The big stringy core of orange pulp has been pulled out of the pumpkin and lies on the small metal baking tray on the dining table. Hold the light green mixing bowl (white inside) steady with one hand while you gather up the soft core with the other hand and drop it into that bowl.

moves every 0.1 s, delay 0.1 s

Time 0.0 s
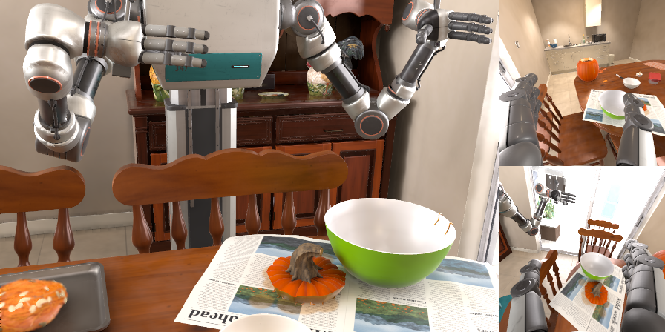C520 R474532486595517526530476408126t500425645i523574647m500574647r477574647e400583524 L617529554504511401401516497126t500576645i523426647m500426647r477426647e595599635

hold
Re489497499
Re472491499
Re463485499
Re462482499
Re463480499
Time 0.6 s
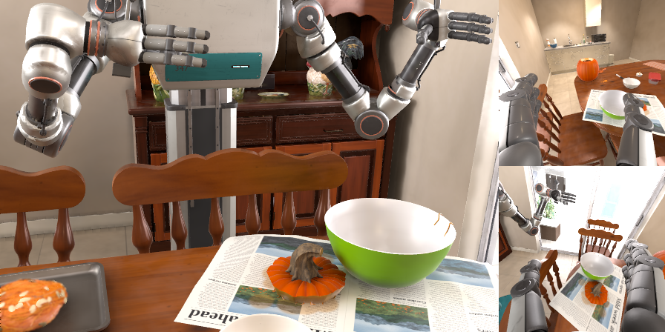C520 R474532486595517527530476408126t500425645i523574647m500574647r477574647e390579523 L617529554504511401401516497126t500576645i523426647m500426647r477426647e595599635

Re466478500
R500500500e469476500
Re476480500
hold
hold
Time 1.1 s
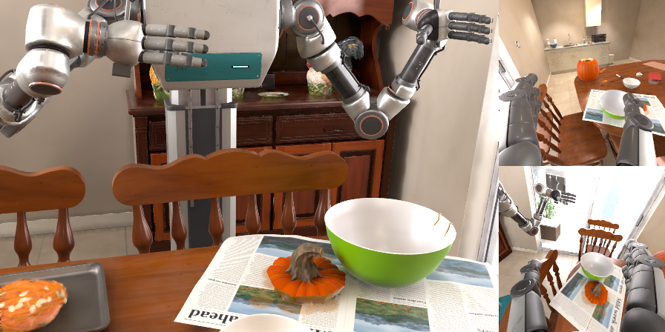C520 R474532486595517526530476408126t500425645i523574647m500574647r477574647e372567522 L617529554504511401401516497126t500576645i523426647m500426647r477426647e595599635

hold
B500500502
B500500513
B500500530
B500500545
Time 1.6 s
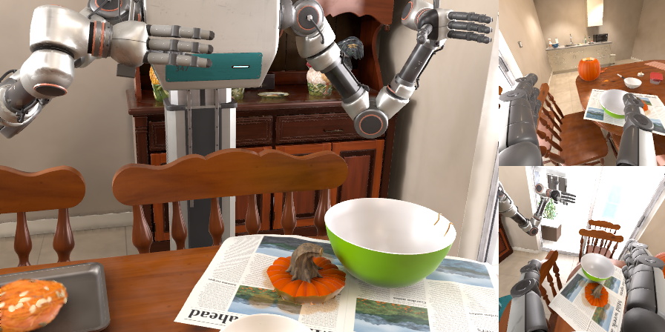C520 R478532486594517529533476409126t500425645i523574647m500574647r477574647e373567521 L619528558507511401401516495126t500576645i523426647m500426647r477426647e595599637

B500500550
B500500543
B500500528
hold
hold
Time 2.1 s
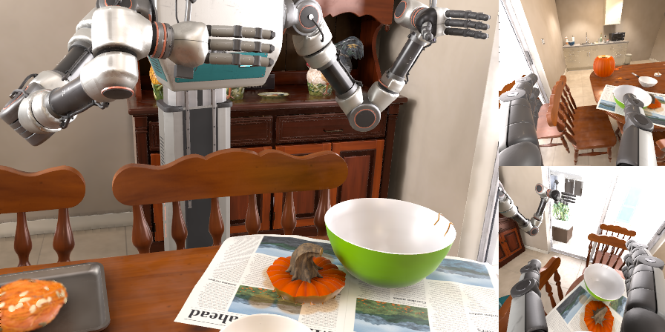C520 R500532489589517543546476414126t500425645i523574647m500574647r477574647e392567507 L629529581522511403403516480126t500576645i523426647m500426647r477426647e592599656

hold
hold
hold
hold
hold
